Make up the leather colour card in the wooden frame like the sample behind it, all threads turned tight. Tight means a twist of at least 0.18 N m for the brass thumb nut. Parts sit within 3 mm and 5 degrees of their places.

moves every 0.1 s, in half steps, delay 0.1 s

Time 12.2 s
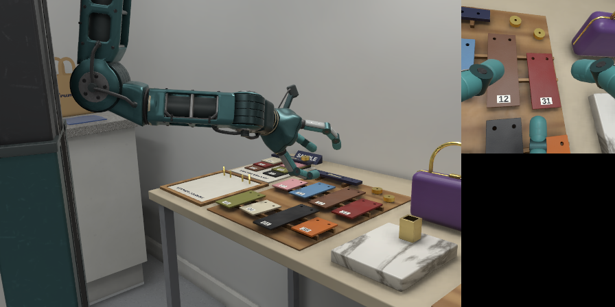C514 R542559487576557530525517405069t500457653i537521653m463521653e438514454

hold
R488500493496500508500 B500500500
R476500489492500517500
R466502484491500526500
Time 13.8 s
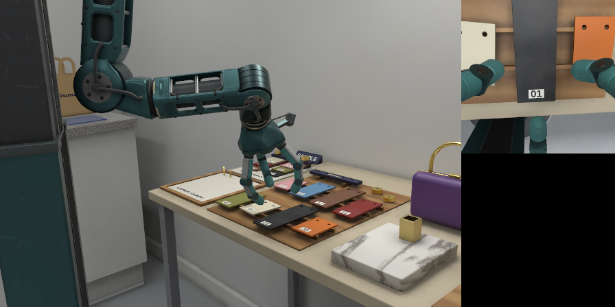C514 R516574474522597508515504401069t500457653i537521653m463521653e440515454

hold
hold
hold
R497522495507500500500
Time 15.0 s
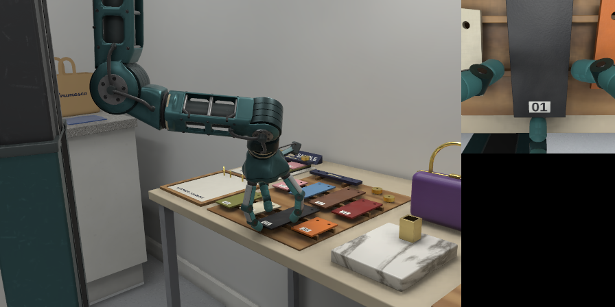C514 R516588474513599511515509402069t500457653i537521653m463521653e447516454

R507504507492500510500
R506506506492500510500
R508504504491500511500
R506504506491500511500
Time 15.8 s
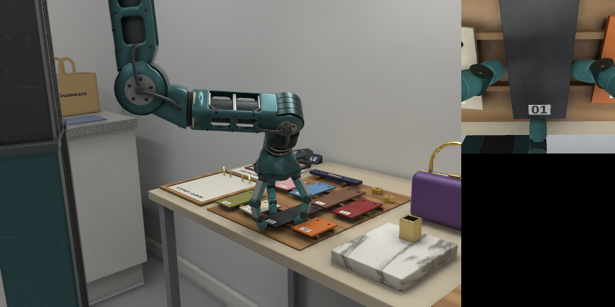C514 R518590476500600500515500401069t500457653i537521653m463521653e457516454

Rt500503500i497498500m503498500
Rt500506500i495497500m505497500
hold
Rt500502500i499499500m501499500
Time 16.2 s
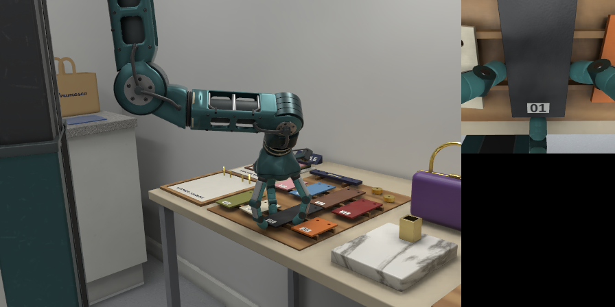C514 R518590476500600500515500401063t500460653i535520653m465520653e457516454

Rt500504499i495497499m505497499
Rt500507498i490494497m509495497
Rm510495497
Rt500507498
Rm507496498
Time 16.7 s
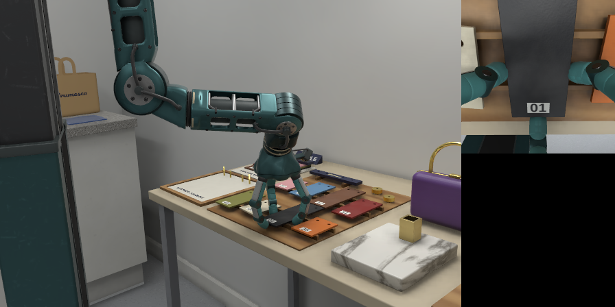C514 R518590476500600500515500401060t500461653i534519652m467519652e457516454

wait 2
R500482500
R499464503
R492456524
R486460550
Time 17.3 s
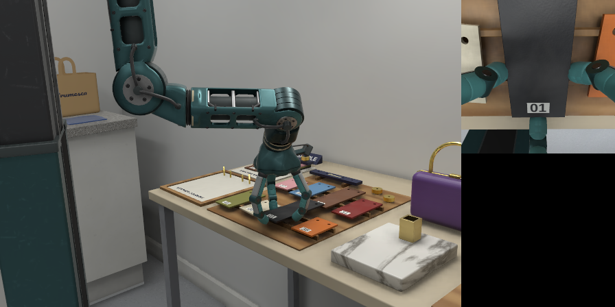C514 R518586476500600500515500401060t500461652i534519652m467519652e456516453

R479472577
R476484593
R474492601
R475494603
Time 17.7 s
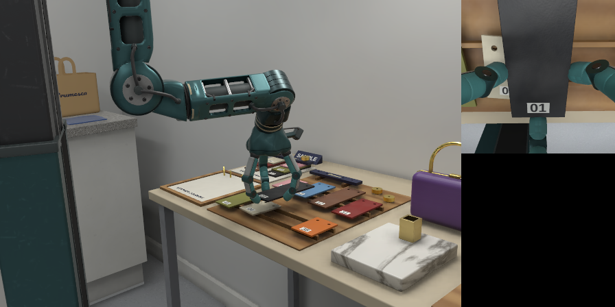C514 R514580490500600499515499401060t500461652i534519652m467519652e454516453

R474496601
R472498603
R474502601
R472504603
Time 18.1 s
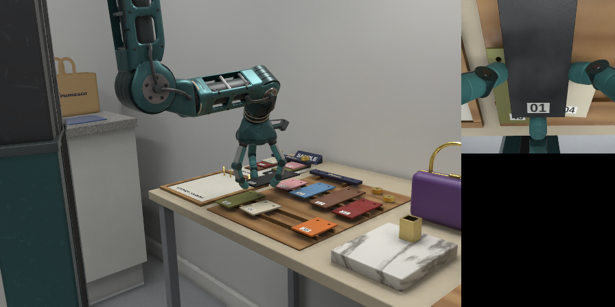C514 R509579511500600499515499401060t500461652i534519652m467519652e459516455

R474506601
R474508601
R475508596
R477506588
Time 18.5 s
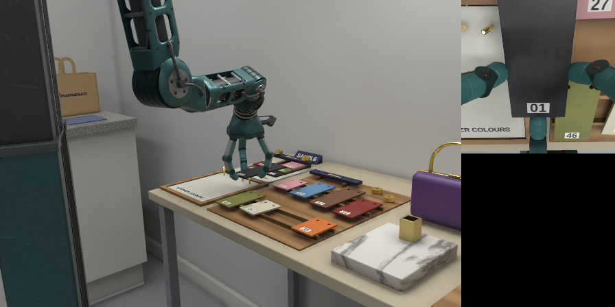C514 R503580533500600499515499401060t500461652i534519652m467519652e465515464

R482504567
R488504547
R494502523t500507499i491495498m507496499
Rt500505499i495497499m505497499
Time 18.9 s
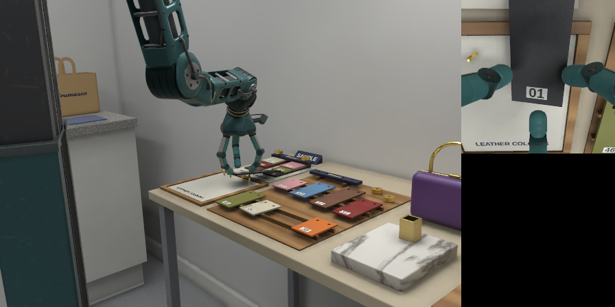C514 R499582548500600499515499401048t500466651i527516651m473516651e469513474

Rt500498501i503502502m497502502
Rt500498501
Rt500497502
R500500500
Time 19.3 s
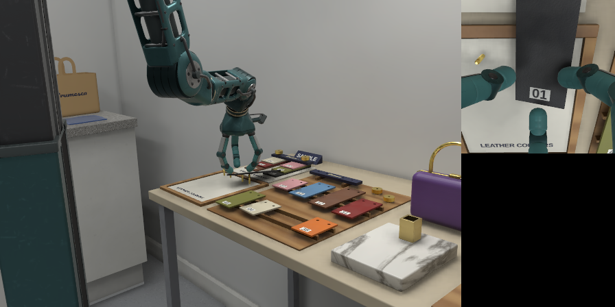C514 R499581549500600500515500401047t500467652i527515652m473516652e469513475

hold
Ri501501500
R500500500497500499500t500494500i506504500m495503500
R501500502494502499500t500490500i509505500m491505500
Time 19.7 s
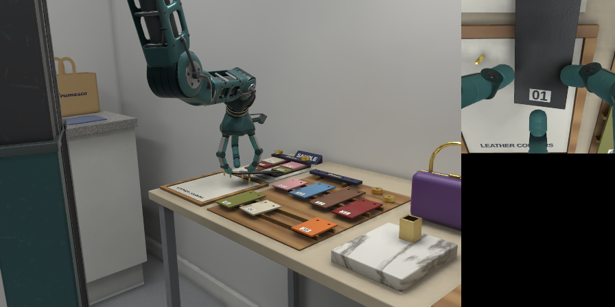C514 R499581549500600500515500401050t500466653i528516652m471517652e469513475

R502498506492502498500
R502498506490502499500
R501498504490502499500i502501500
R501500502489504498500
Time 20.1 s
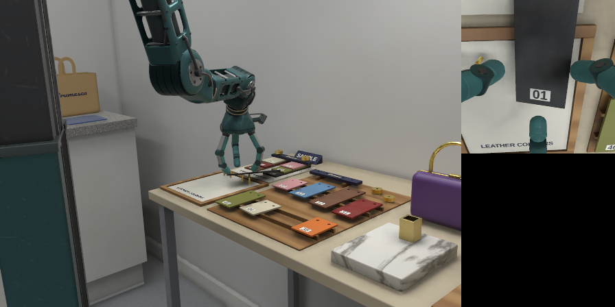C514 R499581549501600495514495401069t500457653i537521652m463521652e470512478

R502498503491504497500
R502498506492502498500
R501500504490502499500
R501498504490502499500
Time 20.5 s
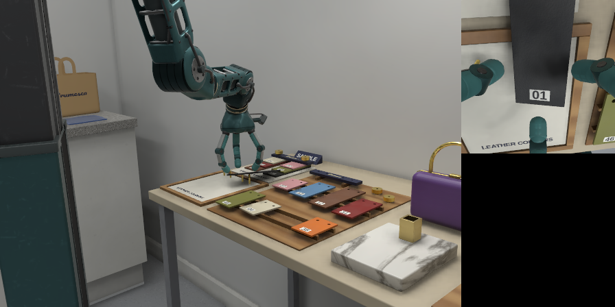C514 R499581550502599487511487401070t500456653i537521652m462522652e471510482

R502500503491502497500
R503498505491502497500
R502498503492502498500
R501498504492502498500
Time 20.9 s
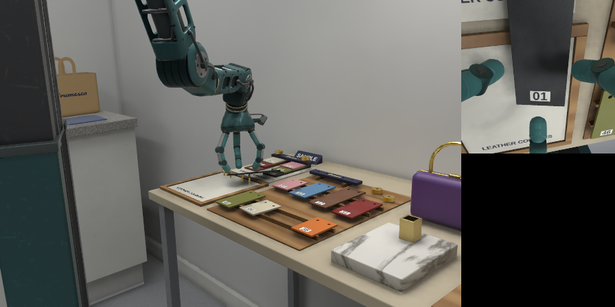C514 R500581551503598480509480402070t500456653i537521652m462522652e472508486

R499500503490502499500
R501500504489502498500
hold
R501500502497502499500
